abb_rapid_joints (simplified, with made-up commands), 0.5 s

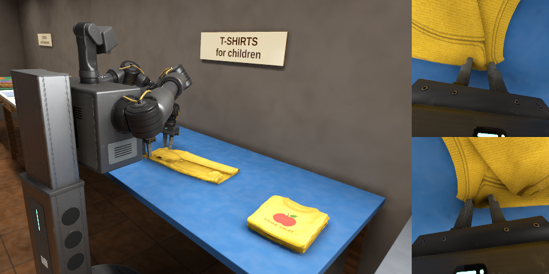R joints 107 -21 -114 97 -61 6 27, 403 108 19, 13 0 -99, 1 -100 0, 31. L joints 105 6 -126 82 -59 26 -14, 555 110 18, -12 0 -99, -1 100 0, 31. Torso joints 639. Base. Camera -512 -923 544, 77 56 -30, 60 -80 5
T_ROB_R: MoveAbsJ [107.3,-21.1,-114.0,96.6,-61.4,6.1,26.7], v10, fine, tool0;
T_ROB_R: g_MoveTo 30.9;
T_ROB_L: MoveAbsJ [105.0,6.1,-126.2,81.9,-59.3,26.1,-13.5], v10, fine, tool0;
T_ROB_L: g_MoveTo 31.1;
Set_torso [638.9];
Set_base [0.0,0.0,0.0];

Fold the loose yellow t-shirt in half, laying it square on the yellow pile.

T_ROB_R: MoveAbsJ [106.7,-21.2,-114.5,96.1,-61.2,5.8,26.4], v10, fine, tool0;
T_ROB_L: MoveAbsJ [104.5,6.0,-126.4,81.4,-59.1,25.9,-13.8], v10, fine, tool0;
